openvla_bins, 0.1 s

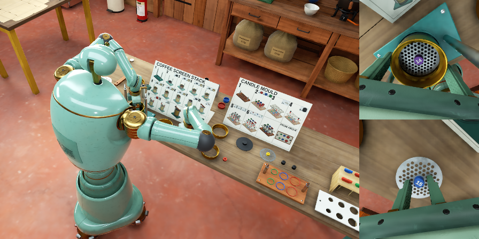R 46 109 1633, -7 67 74, 95 -19 26, 31. L -261 -73 1699, -6 66 75, 25 73 -63, 99. Base. Camera 1290, 7 -67 -74

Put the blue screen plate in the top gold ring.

128 128 128 128 128 128 0 128 128 128 128 128 128 206 128 128 128
